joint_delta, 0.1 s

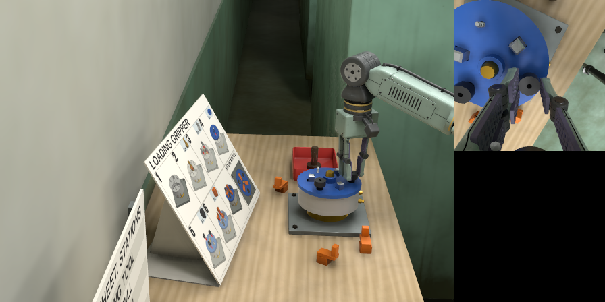R joints -98 108 67 109 -115 -105 32, 544 264 990, -1 0 -100, -77 -64 0, 26. Torso joints 586. Base. Camera 290 1679 1656, 34 -85 -40, -93 -38 0

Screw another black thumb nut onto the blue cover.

R506493498495503495793491 B500500500
